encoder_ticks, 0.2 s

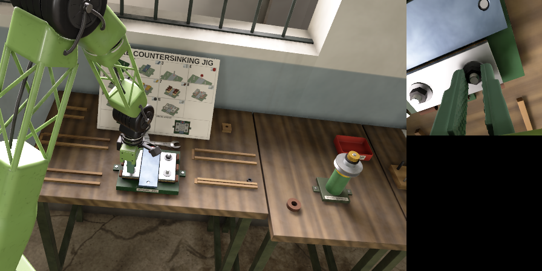R joints -11 22 136 -1 22 66, 565 96 43, 0 0 -100, -82 -57 0, 17. Torso joints 539. Base. Camera 17 -529 1003, 60 42 -68, 67 -73 15
1924,2294,3598,2041,2300,2804,17,539,0,0,2048

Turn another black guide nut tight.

1924,2294,3598,2040,2300,2804,0,539,0,0,2048
